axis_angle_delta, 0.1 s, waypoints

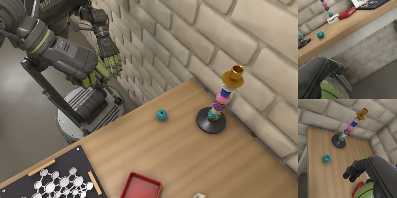R 484 -241 1147, -1 0 -100, 86 50 -1, 55, tips 15 12 124, 24 81 126, 6 83 125, -10 40 66, -21 39 60. L 288 -7 862, 15 -28 -95, -87 41 -26, 96, tips 15 12 123, 21 -106 124, 4 -106 125, -13 -107 122, -28 -104 102. Base. Camera 792 -432 1553, -31 47 -83, 83 56 1

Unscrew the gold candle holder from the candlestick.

right position: 3.1 0.2 3.8; rotation: -0.25 -0.31 -0.92 0.5; gripper: 4.9; thumb: 0.0 0.3 0.0; index: 0.0 -0.3 0.0; middle: 0.0 -0.4 0.0; ring: 0.0 0.0 0.0; little: 0.0 0.0 0.0
left position: 0.0 0.0 0.0; rotation: 0.56 -0.60 -0.57 0.4
